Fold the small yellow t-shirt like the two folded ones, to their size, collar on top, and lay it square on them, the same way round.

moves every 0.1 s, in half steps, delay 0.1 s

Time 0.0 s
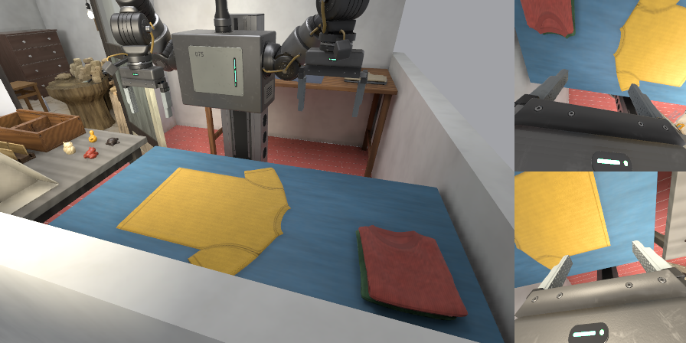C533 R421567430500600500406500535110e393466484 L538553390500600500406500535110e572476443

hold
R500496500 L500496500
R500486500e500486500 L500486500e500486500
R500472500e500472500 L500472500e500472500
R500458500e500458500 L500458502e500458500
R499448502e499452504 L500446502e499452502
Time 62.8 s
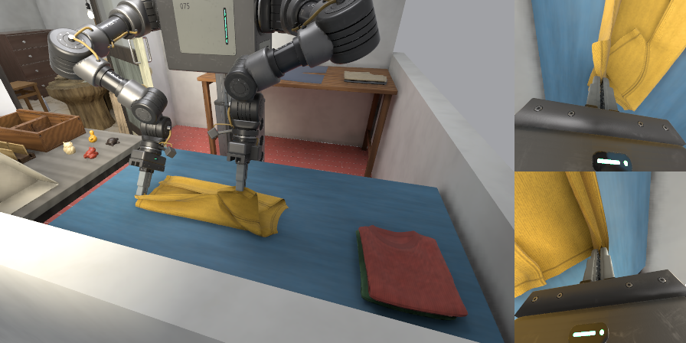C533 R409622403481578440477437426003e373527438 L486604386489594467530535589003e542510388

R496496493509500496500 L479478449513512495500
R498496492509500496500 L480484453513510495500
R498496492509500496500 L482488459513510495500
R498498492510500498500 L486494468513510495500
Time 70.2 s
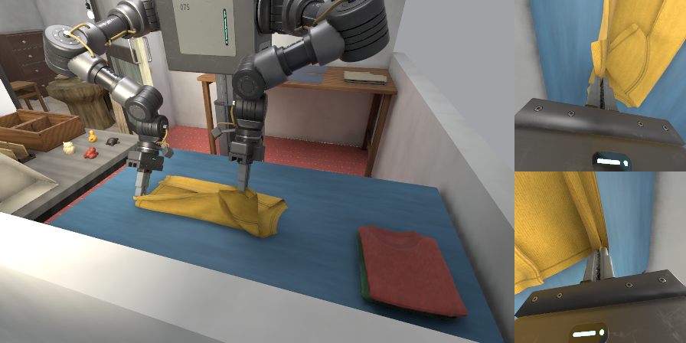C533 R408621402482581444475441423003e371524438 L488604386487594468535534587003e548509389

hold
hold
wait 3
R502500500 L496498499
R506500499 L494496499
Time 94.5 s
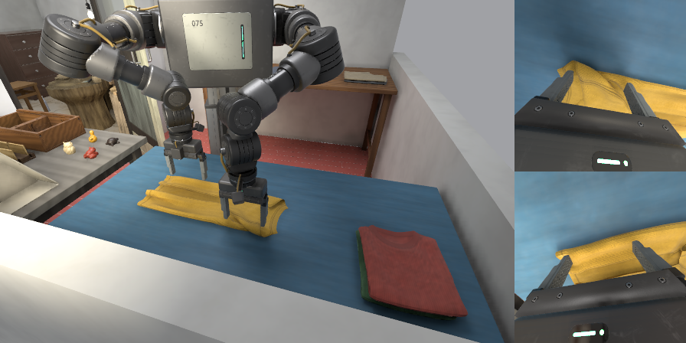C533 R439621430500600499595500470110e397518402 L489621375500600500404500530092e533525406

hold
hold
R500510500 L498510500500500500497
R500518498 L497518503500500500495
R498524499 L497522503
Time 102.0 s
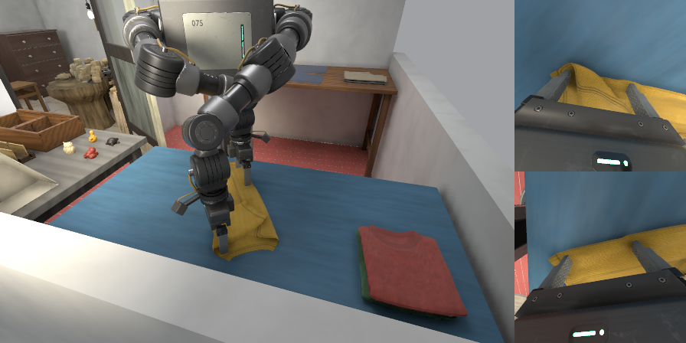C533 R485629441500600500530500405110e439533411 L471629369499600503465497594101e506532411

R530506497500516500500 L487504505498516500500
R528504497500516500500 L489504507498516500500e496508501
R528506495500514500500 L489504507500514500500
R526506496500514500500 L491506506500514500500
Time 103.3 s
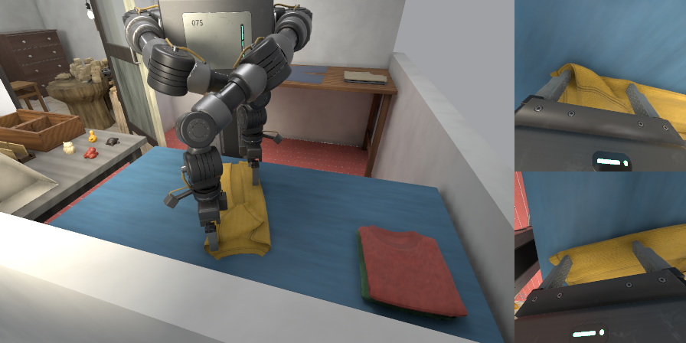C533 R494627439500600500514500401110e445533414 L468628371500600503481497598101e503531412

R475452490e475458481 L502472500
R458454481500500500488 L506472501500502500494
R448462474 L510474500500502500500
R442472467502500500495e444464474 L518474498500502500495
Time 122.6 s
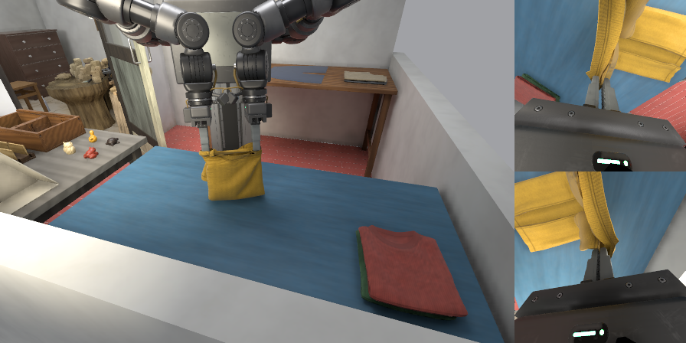C533 R462586406503598480513480403002e406492420 L497586410503598480487520597007e548490427

R502500465 L501500463 B483500500
R501500463e504498501 L501498463e496498499 B483500500
R501500461 L501500463e494498499 B482500500
R501498463 L501498463 B482500500
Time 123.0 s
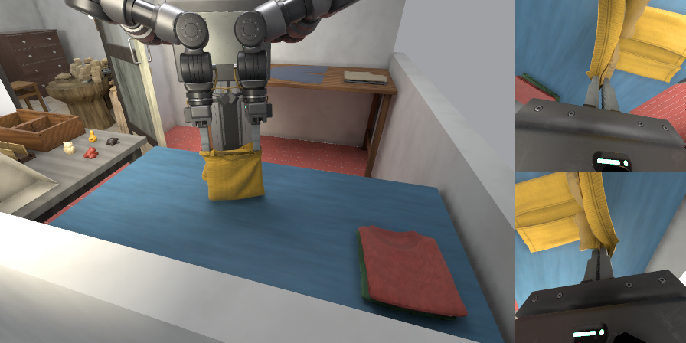C533 R462586406503598480513480403002e406493427 L497586410503598480486520597007e548491434

R502498465 L501500463 B482500500
R501498463 L502498465 B483500500
R501502463 L501500463 B483500501
R502500465 L502500465 B483500501
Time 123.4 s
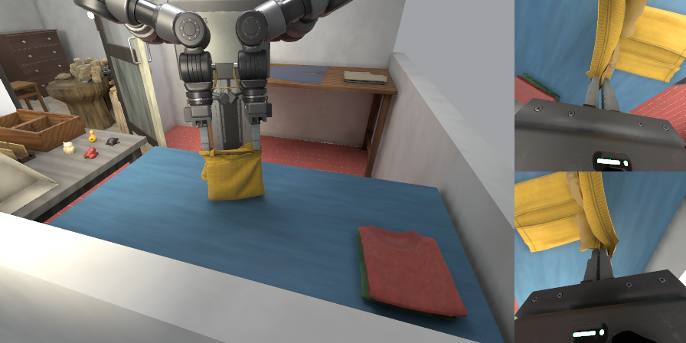C533 R462586406503598480513479403002e407493434 L497586410503598480486520597007e547491441

R502500465 L502500465 B483500500
R502498467 L501498469 B484500500
R501498469 L501498469 B485500500
R501500471 L501500471 B486500500
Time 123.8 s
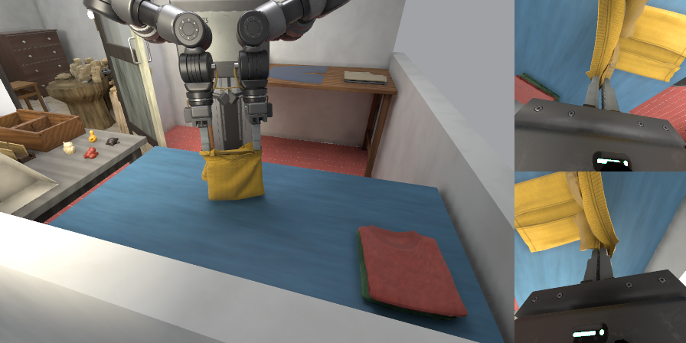C533 R462586406503598480513480403002e408495441 L497586410503598480486520597007e545492447

R501500471 L501502471 B487500500
R502500475 L502500475 B488500500
R501500477 L501500477 B489500501
R501500479 L501498479 B490500500
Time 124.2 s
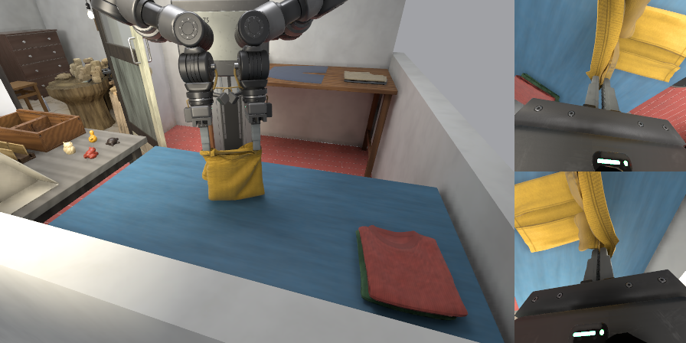C533 R463586406503598480513480403002e410496446 L497586410503598480486520597007e543493452

R500500482 L500500482 B492500500
R500500484 L500500484 B493500500
R501500487 L501500487 B494500500
R502500489 L502500489 B495500500
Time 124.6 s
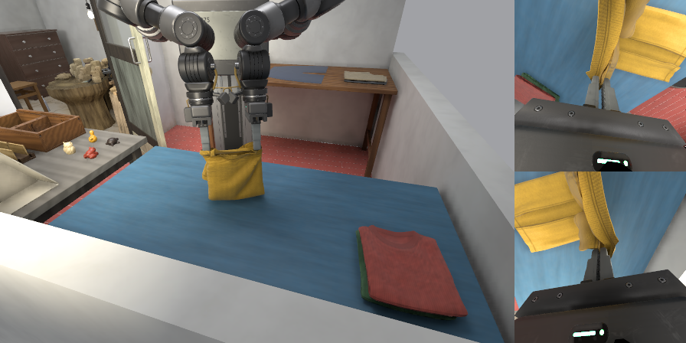C533 R463586406503598480513479403002e411497450 L498586410503598480486521597007e542494455

L501500494 B497500500
R499500496
hold
hold
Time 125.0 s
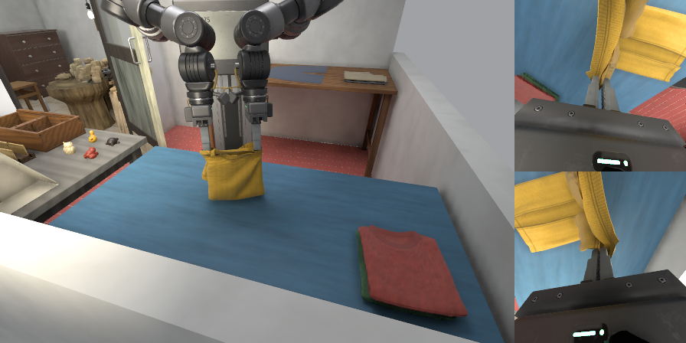C533 R463586406503598479513479403002e412497451 L498586410503598480486521597007e541494457

hold
hold
hold
hold
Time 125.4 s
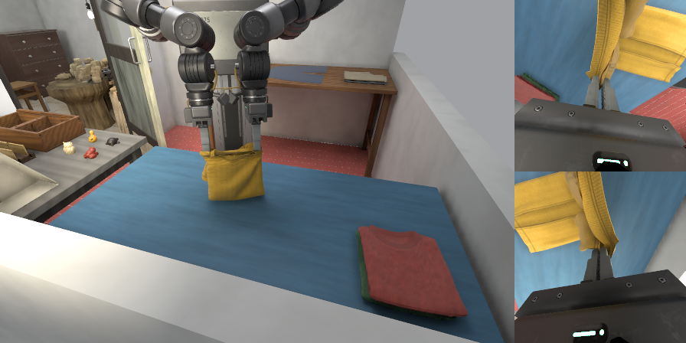C533 R463586406503598480513479403002e412497451 L498586410503598480486521597007e541494457

hold
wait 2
R501496514497504503500 L502502508497504503500
R505492528494508508500 L506502515496510507500
R510492541492512510500 L510506524494514510500
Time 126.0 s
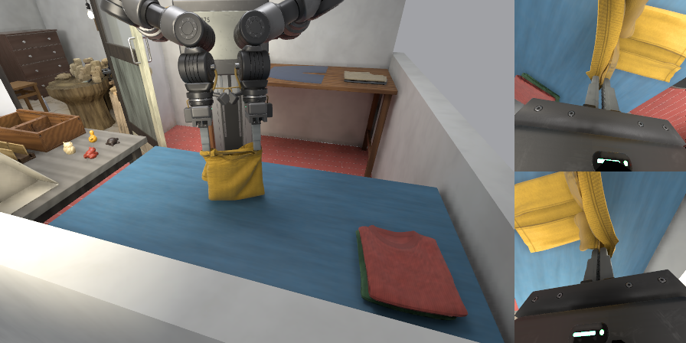C533 R462586407502598479513479403002e412497451 L498586410502598479487521597007e542494457

R513496546494514510500 L515508529494514510500
R515500552494514510500 L517514535494514510500
R515504554494514510500e542484512 L515516535494514510500
R513508554494512510500e543480514 L513516538494512510500
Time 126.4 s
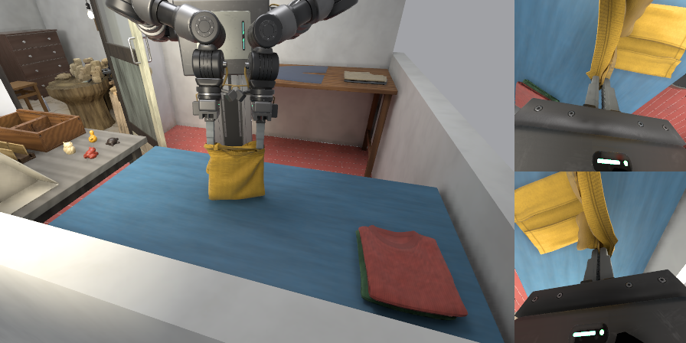C533 R465586415494597475506475403002e416495452 L500588415494597475494524597007e553495459

R513510552496512507500e538484513 L511516538496512507500
R510514551495512505500e529498507 L511520538495510505500
R510518549495510503500e526506506 L509524535495510503500
R507522544496508501500e517510502 L506524534494508501500
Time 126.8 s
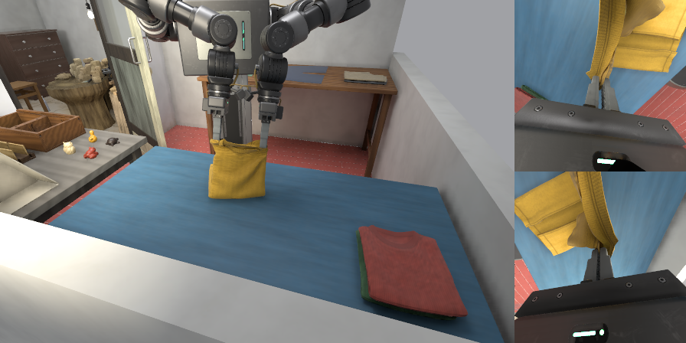C533 R467587425488595472500472404002e423493454 L502591423487595473500528596007e562498461

R503520536496504499500 L501518531496506499500
R502512524 L501510520
L498504511
hold
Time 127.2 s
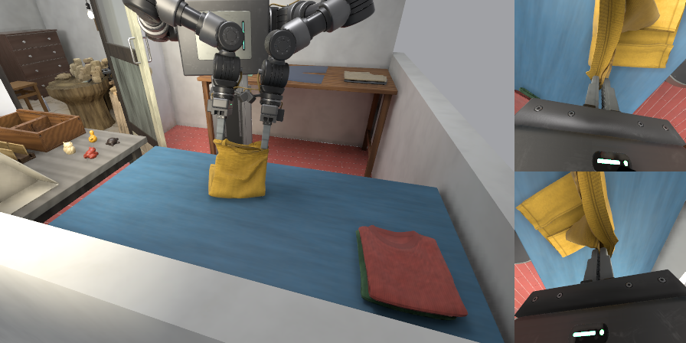C533 R468591432486594470497469405002e426494455 L503595428486594470504531595007e565500461

hold
hold
L500500500
hold
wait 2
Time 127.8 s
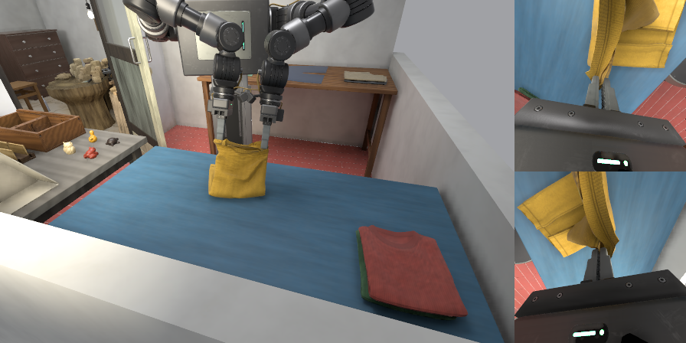C533 R468591432487594470497469405002e426495455 L503595428486594470504531595007e565500461

hold
L500500500498500500500
hold
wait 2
R509498502499508504500 L507502496500506502500
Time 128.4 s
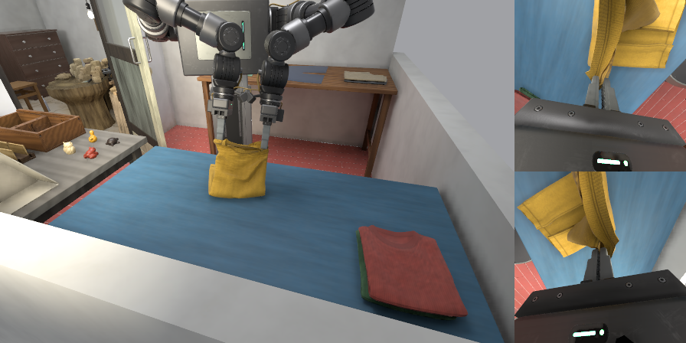C533 R468591432487594470497469405002e426495454 L503595428486594470504531595007e565500461

R517498504499514506500e547494517 L516504490501512506500
R529496507500518510500e571490528 L525508484500516510500
R534496506500518510500e571494530 L531510482501518512495
R532496505500518510500 L526508481500518510500
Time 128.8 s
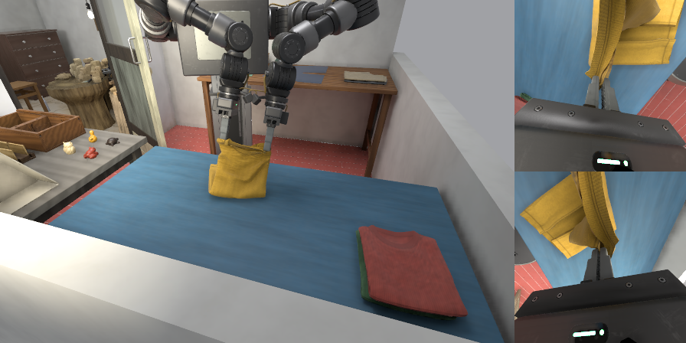C533 R472591433480594472490469405002e433494457 L506596426480594471510531595007e570502463

R525498502500516510500 L520506483500518508500
R517500502499512506500 L512506489499514506500
R510502506499508504500 L507506496499508504500
L504504501
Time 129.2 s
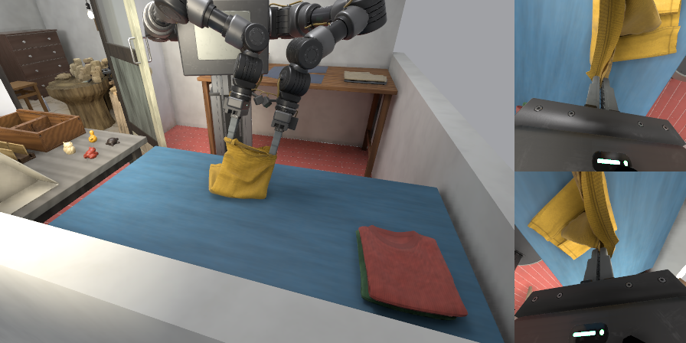C533 R476590433472592474483468407002e444495462 L510598423472592474518531593004e578505467

R501500504500502500500
hold
hold
hold
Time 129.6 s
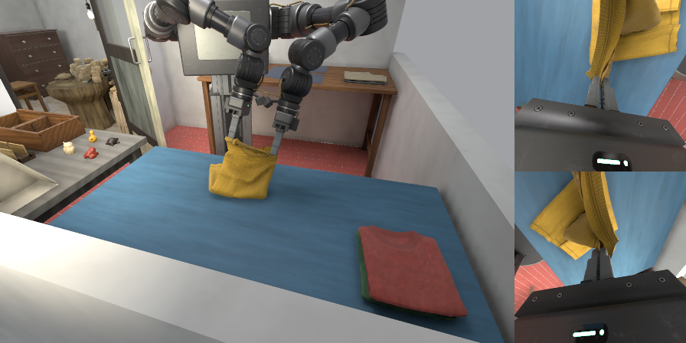C533 R477591434472592474481468407002e445496462 L510598424471592474518532593004e579506467

hold
hold
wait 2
R501508512498502499500 L500506510498502499500
R502518526496504499500 L501514520495504497500
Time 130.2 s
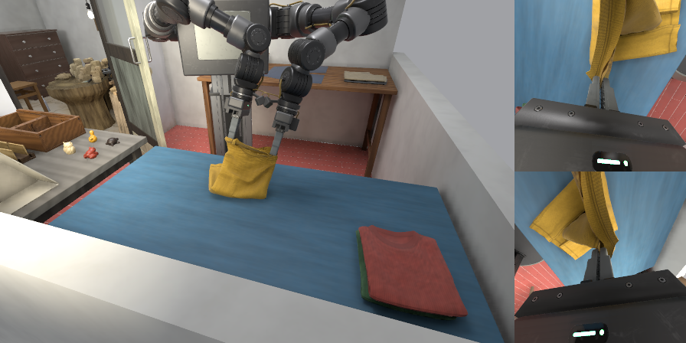C533 R477591434472592474482468407002e445496462 L510598424471592474518532593004e579506467

R502526534493502498500 L501520531495504497500
R498528533493500496500 L499520531493500496500
R488528526494494493500 L492520533492494494500e488502493
R476528520494490491500 L484516535494490491500
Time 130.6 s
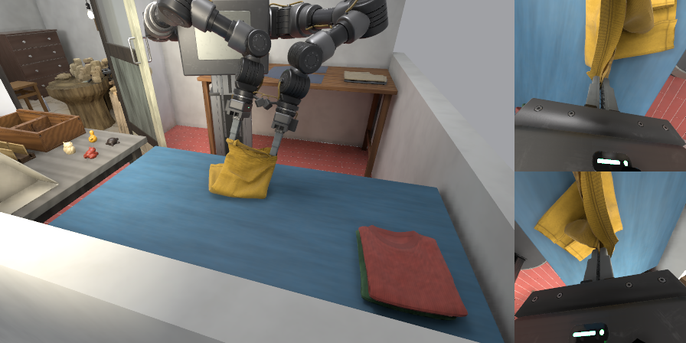C533 R477595439473592471480465408002e446498462 L510601428473592471520535592004e580508468

R467526516493484489500 L476512535494486491500
R464526513492478485500 L469510534494482493500
R463524509492476485500 L467512535493480496500
R463524507492474483500e439498476 L469512532491480498500
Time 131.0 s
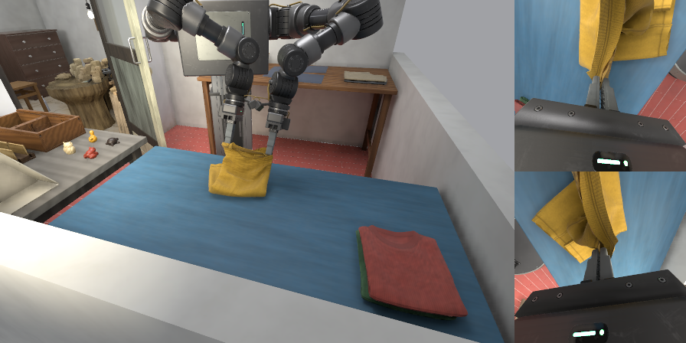C533 R472600442482592465486462409002e438500458 L506604435480592465514538591004e573508464

R464524503490474484500e437504476 L468512530491480498500
R463524501490472484500e435510477 L466514531491480498500
R463524501490474484500 L464514529491478496500
R461524499490474486500 L462514528489478497500
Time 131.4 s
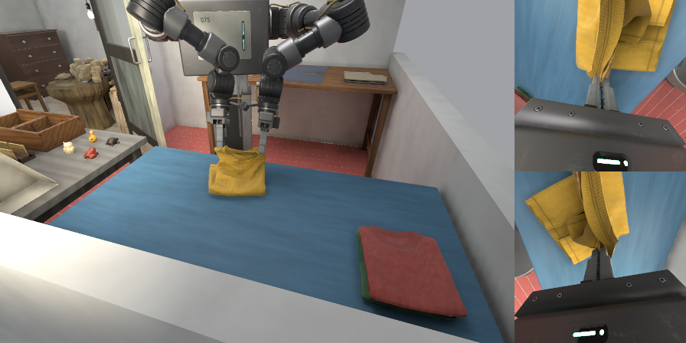C533 R465604443498590457498457410002e426501453 L501606440486590458502543590004e561509459

R465524498490476486500 L465514525489480498500
R471520499491478488500 L470514520489484498500
R482514500492486494500 L482510513494490499500
hold
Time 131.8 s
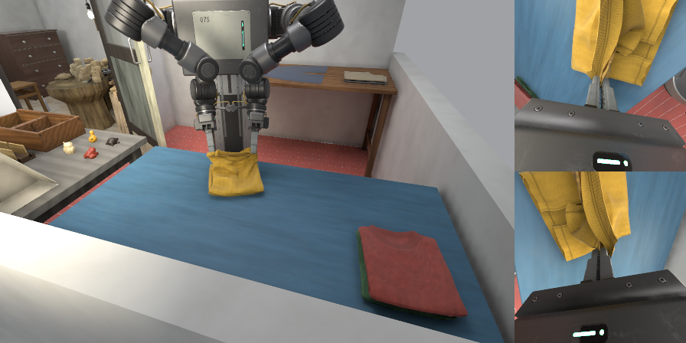C533 R458609443514587453508452413002e412506450 L494609445493587451492549587004e541511454

L500500502498498500500
L502500501
R502498500500500500500
hold
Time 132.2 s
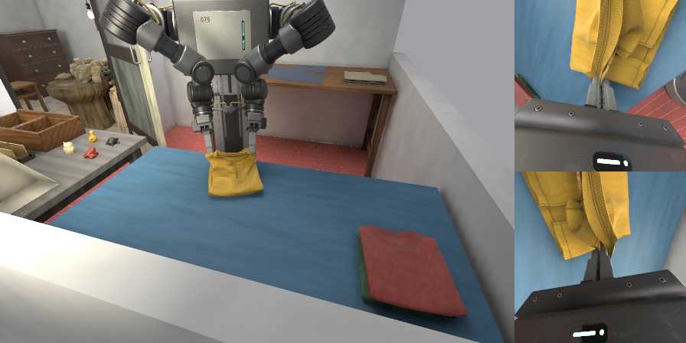C533 R458610443516586451510450414002e410507449 L493610446494586449490550586004e537512454

hold
R500500500
hold
hold
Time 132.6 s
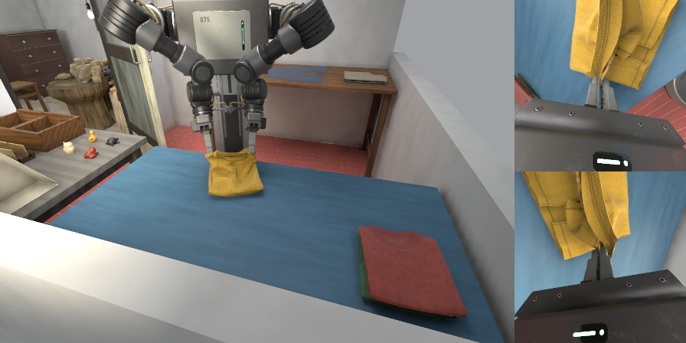C533 R458610443516586452510450414002e410507449 L493610446494586449490550586004e537512454

R499510502500498498500 L499508504498498500500
R498522509497494497500e476544494 L497520513496498501500
R497534513493494496500e476564496 L496532517494498499500
R497536513491496496500 L496534517492498500500
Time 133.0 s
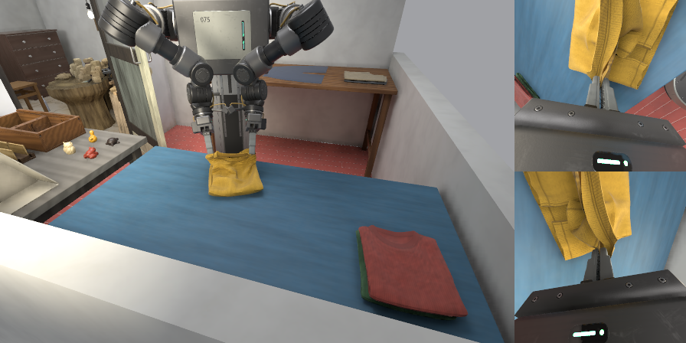C533 R458611443517586451511449414002e408510449 L493611447494585448489551585004e535514453

R499532513491498498500e502554501 L497532515489498498500
R499530513489500498500e504558499 L499530515489500498500
R498526511e501554504 L499528513491500498500
R498522509492500500500e506542501 L498524509492500500500
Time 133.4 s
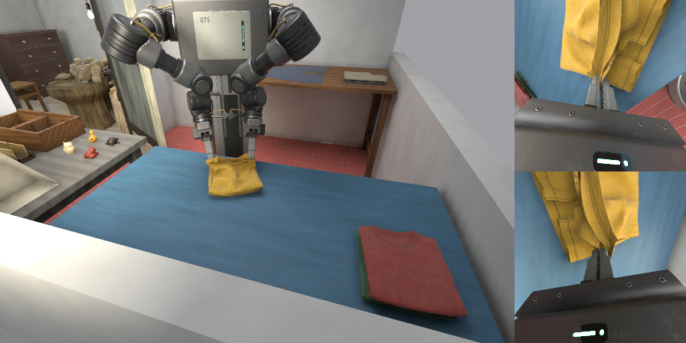C533 R457618446520582447511444418002e407521448 L492618450495582443489556582004e526521453

R499516504e507526502 L499518506
R501512504e507514502 L499510504
R500506502e502506501
Re500502500
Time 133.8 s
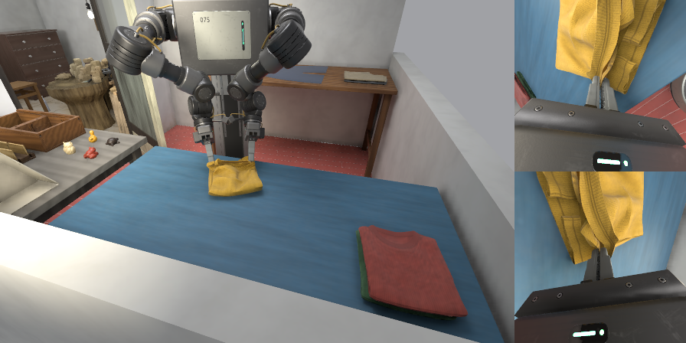C533 R457621447520580444511441420002e408527449 L492621451495580441489559580004e522525454

hold
hold
R500500500
hold
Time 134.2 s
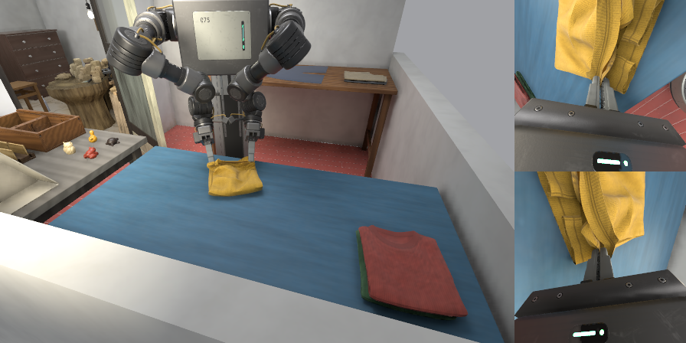C533 R457621447520581444511441420002e408527449 L492621452495580441489559580004e521526454

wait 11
R500500502500500498510 L500500502500500500510
R499500502500500498513
R499500504 L501500504e482490502
R499500504 L499500506e472486503
R500500508 L498500509e462484505
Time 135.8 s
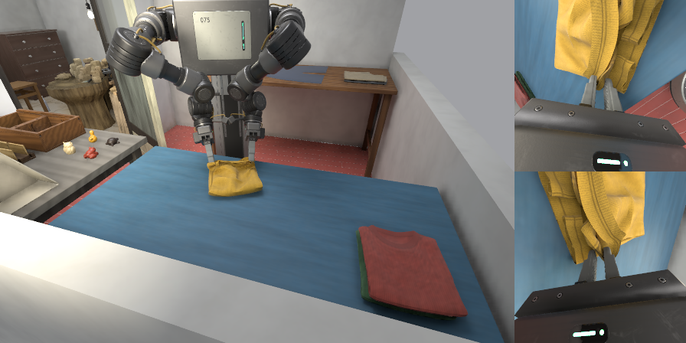C533 R457622447520580444511441420015e407528449 L492622452495580441489559580014e521525454

R497498513 L497500513e464490505
R498500519502500501500 L496498519504500499500
R497498523507500502500 L496498528508500500500
R497500530513500503500 L495500532513500501500
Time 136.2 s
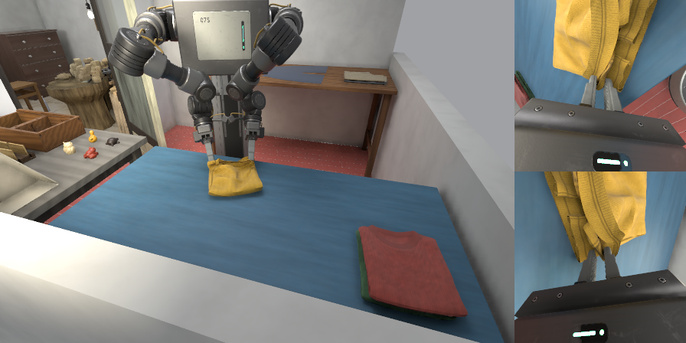C533 R457621450520580444511442420015e409528449 L492621454495581441489558581014e514523455

R496498534515500503500 L496498534515500503500
R494496536517502504500 L494496536517498502500
R493496541520502505500 L495494540520498499500
R493492541522502507500e508472500 L495492540524498498500
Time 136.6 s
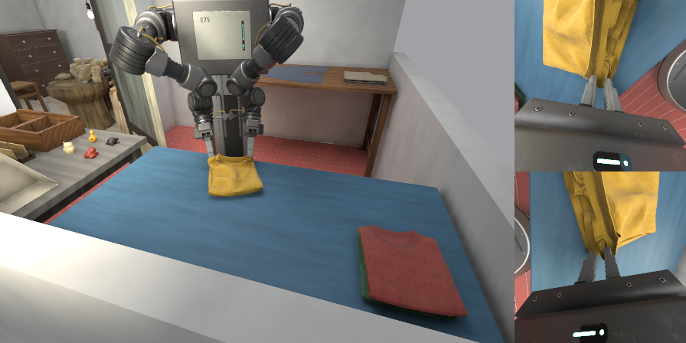C533 R456621456519586452512449415015e410527449 L491621460495586449489551585014e516522454

R495488538525502508505e504468501 L495488538526498498505
R496480536527502510500e497462497 L494480536529498499500
R495472532529502509515e483462496 L495474532531498499512
R496466524531502509500e472460495 L497466523533498500500
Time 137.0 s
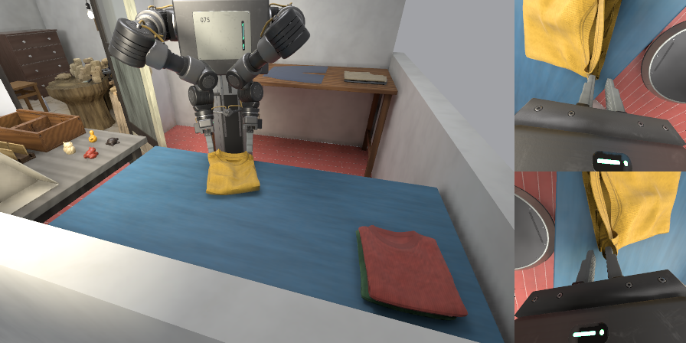C533 R455619463513593466513464408020e411521449 L490619468497593463488536592019e521517454

R497464515529502509500 L497466515531498499500
R500474508520502507500 L498474507520500499500
hold
L500498502502500501500
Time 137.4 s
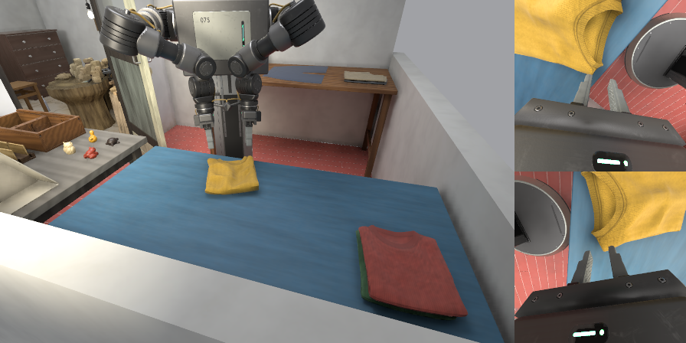C533 R454613467508598482513481403030e406514448 L489613471498598481487519597030e530510453

hold
hold
hold
hold
hold
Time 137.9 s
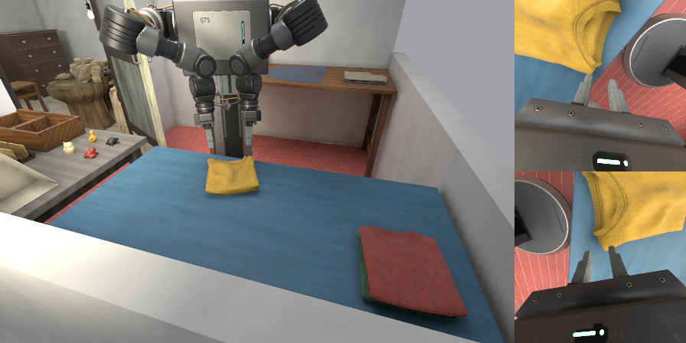C533 R454613467507598483513482402030e406514448 L489613471497598482487517598030e532510453

R500500498502500500500 L500500498500514498500
R499502494501500498503 L501502494501528494503
R496502493503500497500 L502502491500542492500
R496504491503500497506 L502502489502550491506
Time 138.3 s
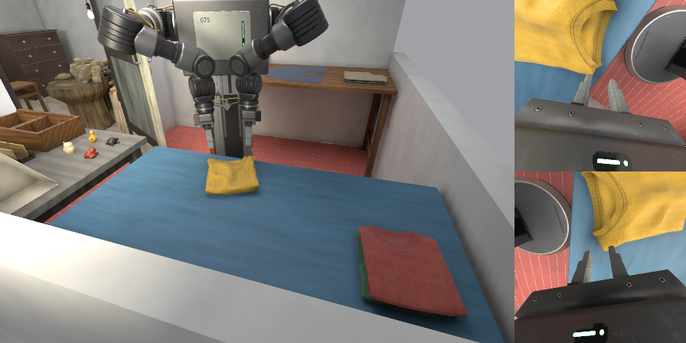C533 R454613466508598484513483402033e405514448 L489613471497598483498517598032e532510453

R496502491 L502502489502558489500e508494500
R497502488501500498503 L501502487502566489503e506494501
R497502488503502497500 L501504485501574487500e506494501
R497506486503502497503 L503504485501580487503e511498502
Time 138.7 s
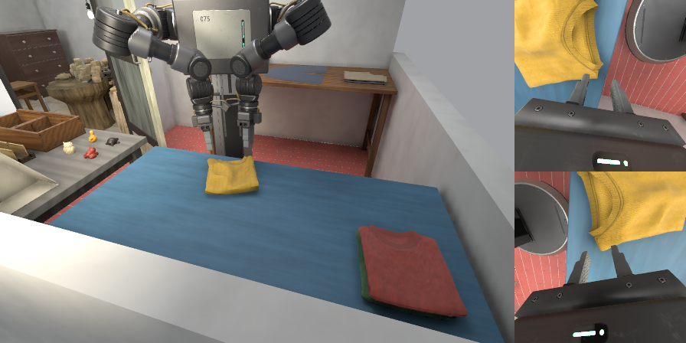C533 R454613464509599486512485402039e401515448 L490613469497599485537515592039e534510454

R496504484505502497500 L502504483501584487500e513496501
R498504484505500497504 L502504483502588489504e511494502
R498504484505502497500 L504504483503594487500
R500504484503502495503 L504504483501598487504
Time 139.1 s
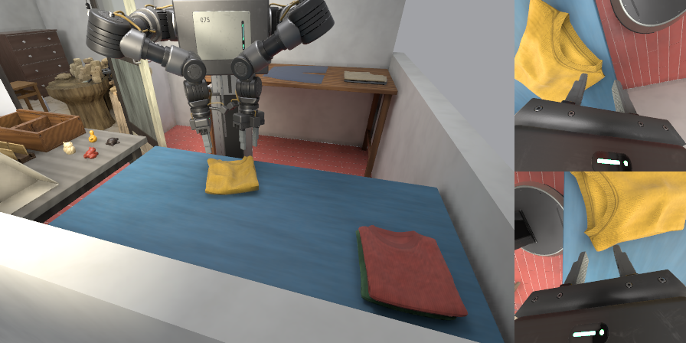C533 R453614461511599489511488401046e396516448 L490614466498599487581510558046e536509454

R500504484505502495500 L504504483502600489500
R503504485505500495504 L502506481502600489503
R503504485505500497500 L502504481503598489500e502490501
R504504485505502497503 L502504481502598491504e494486501
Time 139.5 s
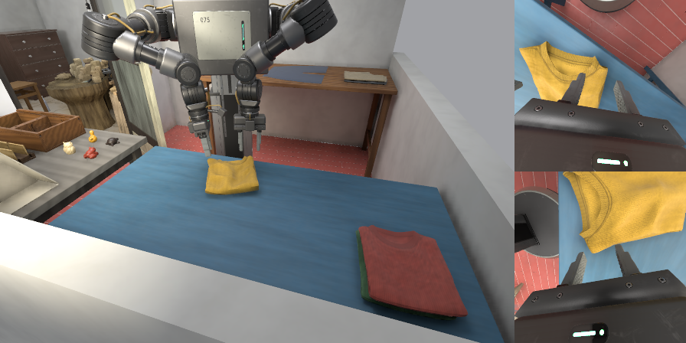C533 R453615458514599492510490401053e392518449 L491615462498599490600502497053e538508454

R504504485505502497500 L502504483502598491500e498488500
R506504484503502497504 L502504483502594493503e510508500
R507506486503502497500 L503506485502590493500e518516500
R509504485503502497500 L504504483503584495500e515510501
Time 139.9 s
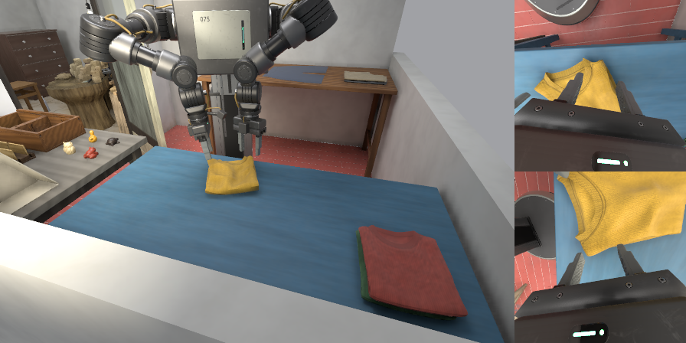C533 R454616455516599495509493401060e390519449 L491616459498600493579497439060e538507454

R507504488505500497500 L504502485501578496500e502496501
R508502490503500497504 L501502485501574496505
R506502490503500497500 L500502490501566498500e508508500
R506502492501502498500 L502502489501558498500e510514500
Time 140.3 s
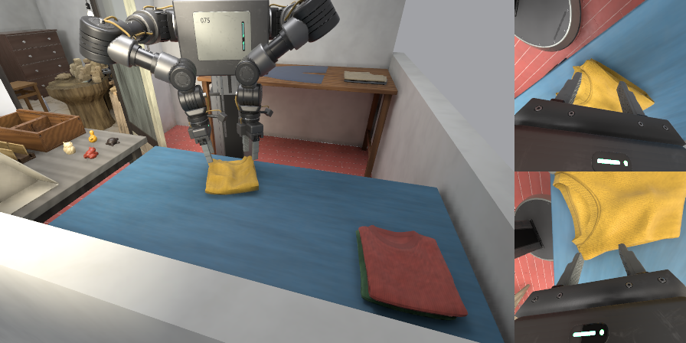C533 R456617453518598497508496400064e389520449 L491617456498600496540497408065e539508454

R504502493501502498500 L504502491501550498500
R505504495 L502502493501542498500
R503500495501500498500 L499500496500526500500
hold
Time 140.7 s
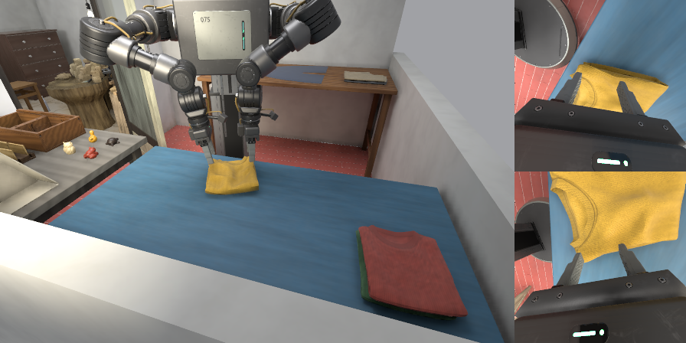C533 R456617452519598498507497400064e389520449 L492617454499600497509497400065e540509454

L500500500500502500500
hold
hold
R498510500500500502500 L500510500
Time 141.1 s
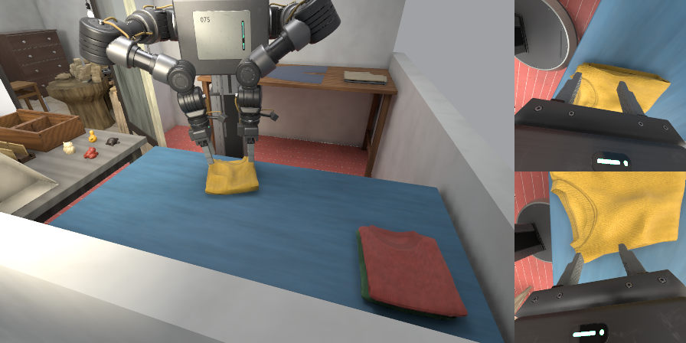C533 R457617451520598499507497400064e389521449 L492617454498600497507497400065e540509454

R498520500 L498522500
R500528502 L500528502
R502526500 L500526500
R502524501499500502500 L500524500
